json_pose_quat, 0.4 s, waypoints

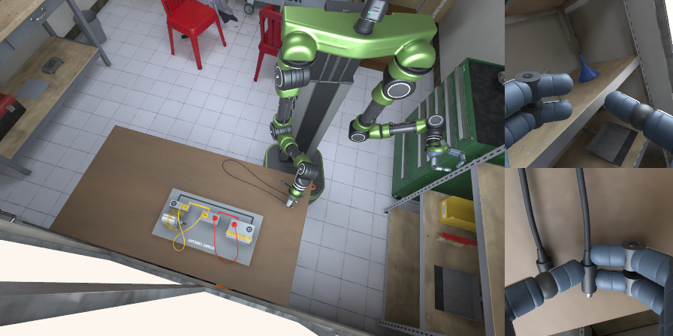R 463 -150 868, 0 2 -100, -86 51 0, 5, tips 0 -12 127, 12 10 130, -12 11 131. L 376 531 1123, 92 37 12, 38 -81 -45, 24, tips 0 21 129, 12 -20 131, -12 -20 131. Base. Camera 871 -388 2095, -42 2 -91, -3 100 4
{"right": {"position": [0.463, -0.150, 0.868], "rotation": [0.006, -0.494, 0.869, 0.006], "gripper": 0.005, "thumb": [0.000, -0.012, 0.127], "index": [0.012, 0.010, 0.130], "middle": [-0.012, 0.011, 0.131]}, "left": {"position": [0.376, 0.531, 1.123], "rotation": [0.307, -0.664, 0.027, -0.681], "gripper": 0.024, "thumb": [0.000, 0.021, 0.129], "index": [0.012, -0.020, 0.131], "middle": [-0.012, -0.020, 0.131]}, "base": [0.000, 0.000, 0.000]}

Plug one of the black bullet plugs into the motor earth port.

{"right": {"position": [0.462, -0.151, 0.900], "rotation": [0.096, -0.400, 0.903, 0.123], "gripper": 0.000, "thumb": [0.000, -0.002, 0.121], "index": [0.012, 0.001, 0.125], "middle": [-0.012, 0.002, 0.125]}}
